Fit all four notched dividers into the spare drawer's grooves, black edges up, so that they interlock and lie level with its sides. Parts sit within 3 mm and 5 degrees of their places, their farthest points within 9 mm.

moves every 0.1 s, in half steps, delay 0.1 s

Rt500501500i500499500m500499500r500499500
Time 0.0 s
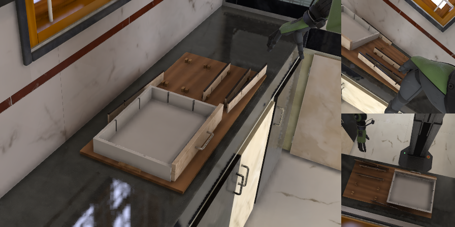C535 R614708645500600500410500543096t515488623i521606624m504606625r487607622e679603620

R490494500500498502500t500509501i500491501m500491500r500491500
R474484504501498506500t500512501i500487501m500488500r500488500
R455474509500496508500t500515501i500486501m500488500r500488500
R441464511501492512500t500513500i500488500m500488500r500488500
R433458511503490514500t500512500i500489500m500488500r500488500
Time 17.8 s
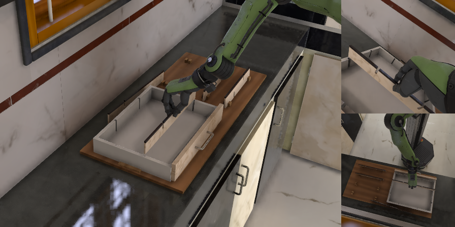C535 R513727572487599497405488529000t516539623i523555625m504552624r487549622e584625588

R500504500e500504500
R500514500e500514500
R500524500e498522500
R500522498e498520500
Re500510500
hold
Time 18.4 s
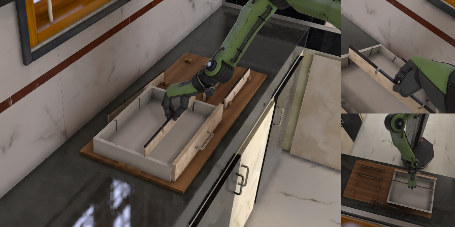C535 R513731572487599497405488529000t516539623i523555625m504552624r487549622e584629588

hold
R500500502498500500500
hold
hold
hold
R500502500
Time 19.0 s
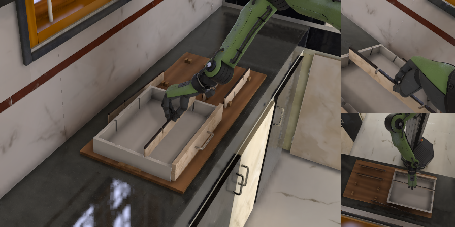C535 R513732571487599497405488529000t516539623i523555625m504552624r487549622e584630588

hold
R500504500e498500499
R500506500e495502497
R500506500e500504500
R502506500e502506501
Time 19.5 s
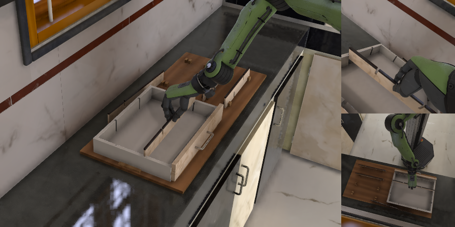C535 R513732571487599497405488529000t516539623i523555625m504552624r487549621e583630588

R502508501e502508501
R500510502e502510501
R500510500e502510501
R500510500e502510501
R500510500e502512501
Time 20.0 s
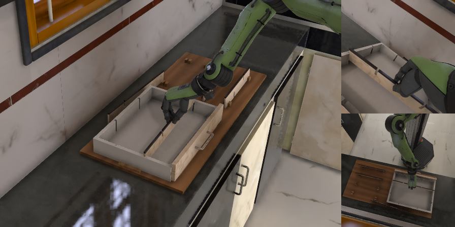C535 R513734571487599497405488529000t516539623i523555625m504552624r487549621e583632588

R500510500e504512501
R502510500e504512501
R502512500e504512501
R500512500e502514501
R500512500e502514501
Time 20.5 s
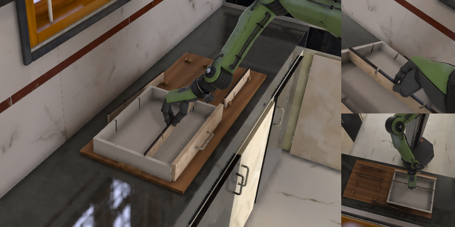C535 R513737571487599497405488529000t516539623i523555625m504552624r487549621e583635588

R500510500e502512501
R500510500e502512501
R500510500e502512501
R500512500e502512501
R500510500e502512501
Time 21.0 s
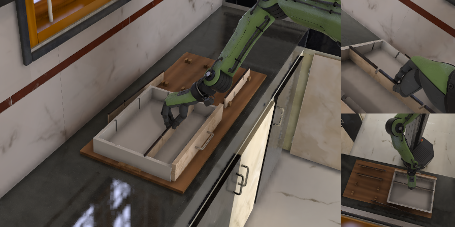C535 R513740572487599497405488529000t516539623i523555625m504552624r487549622e584638588

R500510500e502510501
R502508500e502508500
R500508500e500508500
R500510500e502508501
R498502500e500500500
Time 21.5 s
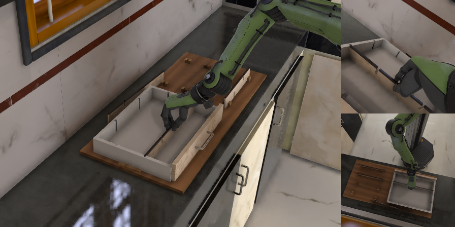C535 R513742572487599497405488530000t516539623i523555625m504552624r487549622e583640588

hold
hold
hold
R500502500
Rt504530485i497481492m501493497r501496498
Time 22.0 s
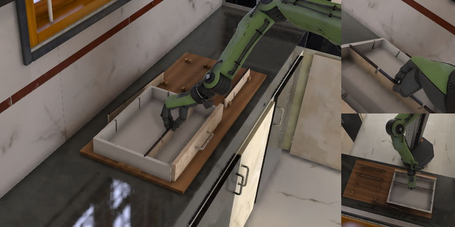C535 R513741572487599497405488530000t516539623i522555625m504552624r487549622e583639588

Rt502514495i499491497m500497499r500498499
Rt500499500i500501500m500501500r500501500
Rt500498500i500502500m500502500r500502500
Rt500498500i500503500m500503500r500503500
Rt500497500i500504500m500504500r500504500
Rt500491500i500509499m500510500r500514500
Rt499491501i499507500m500509501
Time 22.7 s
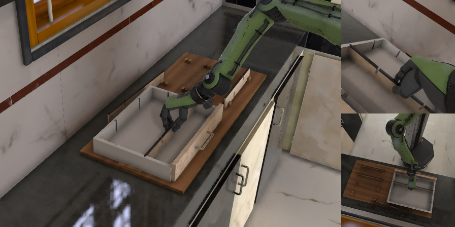C535 R513742571487599497405488529006t516536624i522558626m504555624r487552622e583640588

Rt499495500i499505500m500507501
Rt499499500r500504500
hold
hold
hold
R500496500
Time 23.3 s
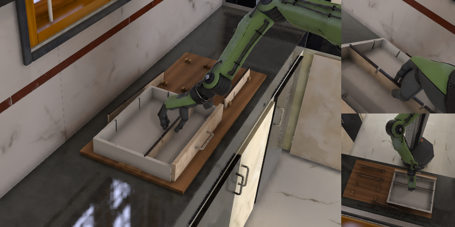C535 R513742571487599497405488529022t515528624i521565625m504565625r487566622e583640588

R500486500e500486500
R500470500e498470500
R502456500e493454496
R502452500e493448496
R502456501e502458501
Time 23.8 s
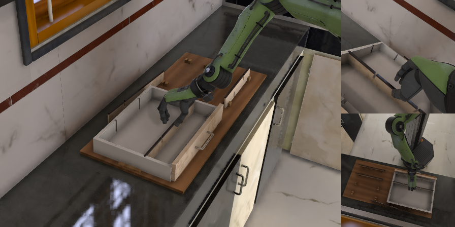C535 R513735571487599497405488530022t515528624i521565625m504565625r487566622e583633588

R502468501e507472504
Re505488503
R500498500
hold
hold
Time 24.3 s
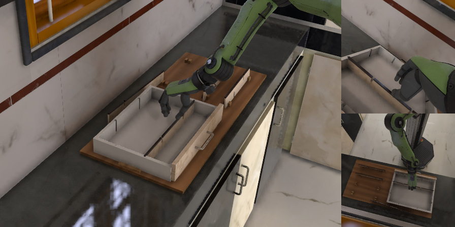C535 R513729572487599496405488530022t515528624i521565625m504565625r487566622e584627588

hold
B500500499
B503500492
B509500478
R500500500 B516499462
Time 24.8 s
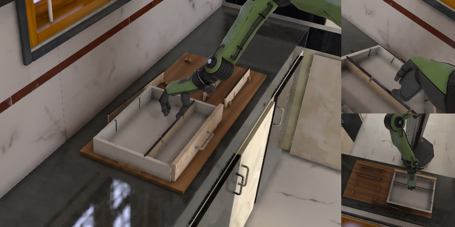C535 R514729574487599497406488531022t515528624i521565625m504565625r487566622e584627589

B522499449
R500502502 B526499440
B528498434
B529498430
B529498432
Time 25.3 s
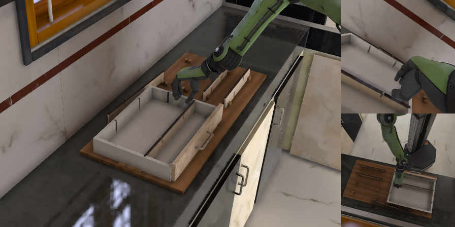C535 R524729599486599500415488551022t515528624i521565625m504565625r487566622e595628597

B528498436
B525499444
B520499455
B513499467
R502498500 B507500482
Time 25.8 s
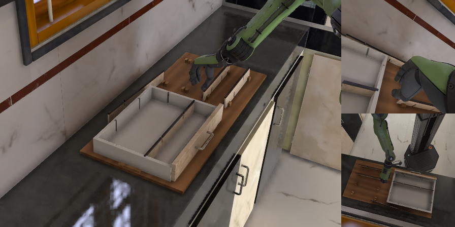C535 R538730621487599502427488568022t515528624i521565625m504565625r487566622e609628604

R501496498 B502500491
B500500482
B499500464
R502500501 B500500449
R505500503 B500500443
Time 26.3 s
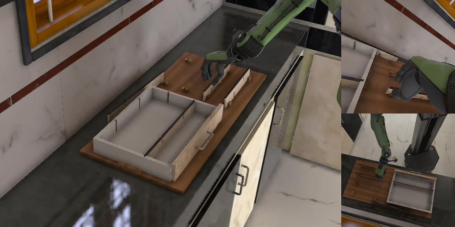C535 R551729629487599504434488574022t515528624i521565625m504565625r487566622e617627606

R502500501 B500500445
B500500456
B500500474
hold
R495498497
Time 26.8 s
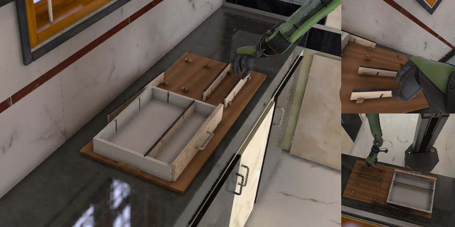C535 R576729641487599506447488584022t515528624i521565625m504565625r487566622e640628608

hold
hold
R502500500
hold
hold
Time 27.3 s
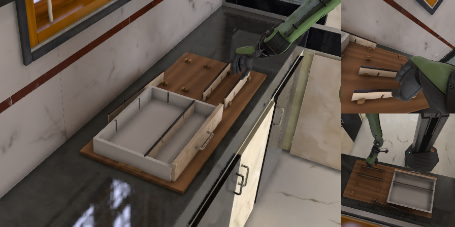C535 R575729640487599506446488583022t515528624i521565625m504565625r487566622e640627608

R499498502503494495500
R500498506504486491500
R498498509507478486500
R499498511508474482500
R499498511510472481500
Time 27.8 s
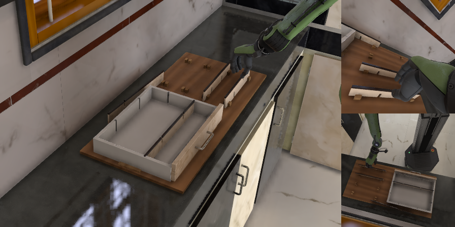C535 R575729642495599509435490576022t515528624i521565625m504565625r487566622e637625608

R498498509510472483500
R500498508510472483500
R502498508512472483500
R501498506512472483500
R501498506513472484500
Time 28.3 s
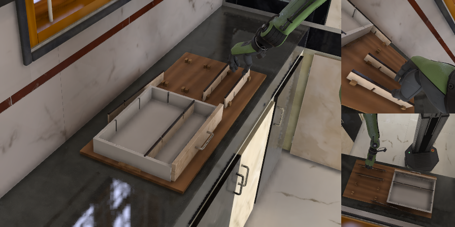C535 R576728645508598519416496555022t515528624i521565625m504565625r487566622e632622609

R501498506515470484500
R503498505515472484500
R503498505513476486500
R503500503512480491500
R502500501511484493500
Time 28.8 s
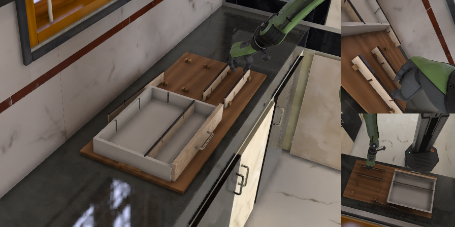C535 R576728647515593535405503532022t515528624i521565625m504565625r487566622e632621609

R502500501507488494500
R502500501503494497500
R500500500
hold
hold
hold
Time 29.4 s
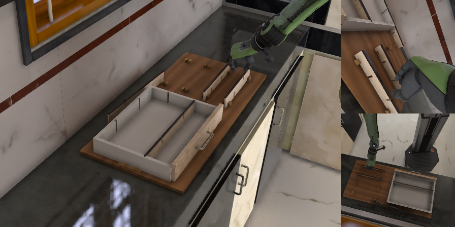C535 R577728648515591540403505525022t515528624i521565625m504565625r487566622e634623609

R500508500e498508500
R500524500e498524500
R500540500e502538500
R498552500e508548498
R498556500e514554499
R498552500e508550498
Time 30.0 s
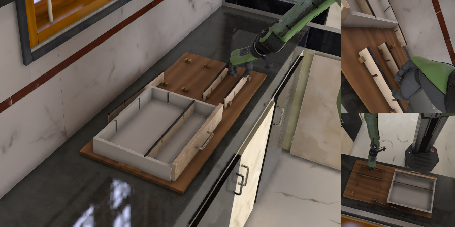C535 R577735648515591540403505525022t515528624i521565625m504565625r487566622e635631609

R496550501e500544500
R494542501e490536502
R494528501e486524501
hold
hold
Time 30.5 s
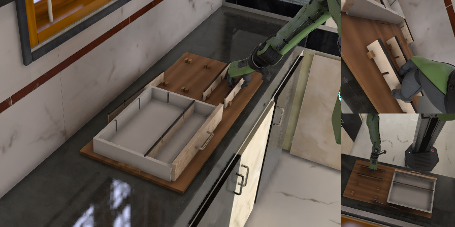C535 R577747648515591540403505525022t515528624i521565625m504565625r487566622e634642609

hold
hold
hold
Rt500505500i500495500m500495500r500495500
hold
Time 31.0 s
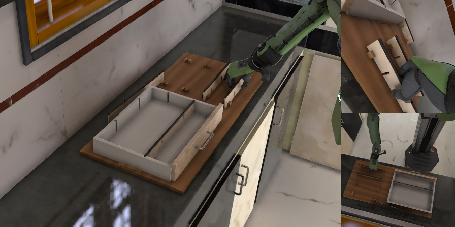C535 R577747648515591540403505525022t515528624i521565625m504565625r487566622e634642609

Ri500495500m500495500r500495500
Rt500503500i500495500m500495500r500495500
Rt500503500i500495500m500495500r500495500
Ri500495500m500495500r500495500
Rt500503501i500494500m500495500r500495500
